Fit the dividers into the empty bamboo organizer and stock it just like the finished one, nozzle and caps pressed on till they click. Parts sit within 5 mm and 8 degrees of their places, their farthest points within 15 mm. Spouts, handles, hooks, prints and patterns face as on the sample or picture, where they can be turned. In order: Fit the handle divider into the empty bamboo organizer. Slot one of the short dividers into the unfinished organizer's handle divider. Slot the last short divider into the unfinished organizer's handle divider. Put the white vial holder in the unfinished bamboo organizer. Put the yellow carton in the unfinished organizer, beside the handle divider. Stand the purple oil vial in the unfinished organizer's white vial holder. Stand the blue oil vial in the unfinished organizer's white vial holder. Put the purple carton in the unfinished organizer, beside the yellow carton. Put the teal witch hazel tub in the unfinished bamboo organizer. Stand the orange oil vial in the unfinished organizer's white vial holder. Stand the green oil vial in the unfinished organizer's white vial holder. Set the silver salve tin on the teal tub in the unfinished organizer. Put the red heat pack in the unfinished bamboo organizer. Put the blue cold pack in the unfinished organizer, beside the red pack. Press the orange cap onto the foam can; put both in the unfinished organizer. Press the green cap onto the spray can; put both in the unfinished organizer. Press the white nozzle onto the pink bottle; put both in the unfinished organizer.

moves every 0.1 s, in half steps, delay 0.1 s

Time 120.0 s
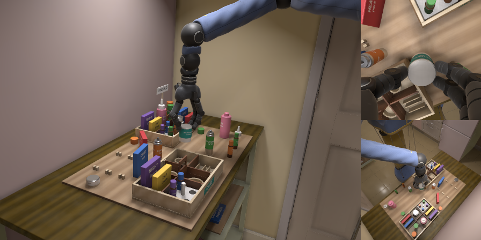C520 R513604516499600501581500559043t500467676i515533678m485532678e603470554

R514466400499472499500
R513466398500472500500
R513466398500472500500
R513466398499472499500e461476474
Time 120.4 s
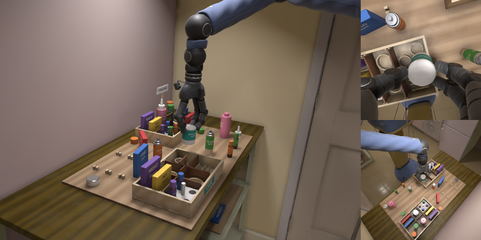C520 R516598495499600501566500575043t500467676i515533678m485532678e596465549

R513468398500472497500
R513482398501472499500
R513506401500472500500
R511542420499476499500
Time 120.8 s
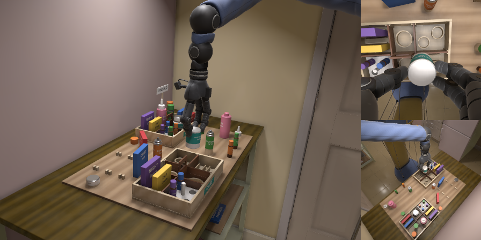C520 R519593473499600502549499587043t500467676i515533678m485532678e585462542

R510570441499484499500e451546478
R506584463500490500500e461556485
R503580480499494501500e476558495
R503560489
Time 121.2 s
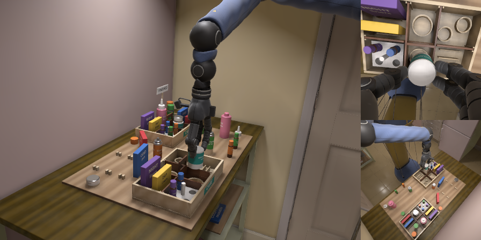C520 R520609462500600502538498592043t500467676i515533678m485532678e575472538

R503536494
R501516496
hold
hold
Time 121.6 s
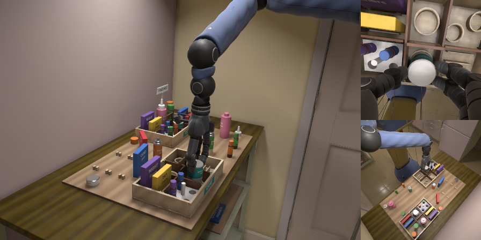C520 R520617461499600501538499593043t500467676i515533678m485532678e574476537

R501500499500498500500
R501504499499494499500
R503508497499494499500
R503512497
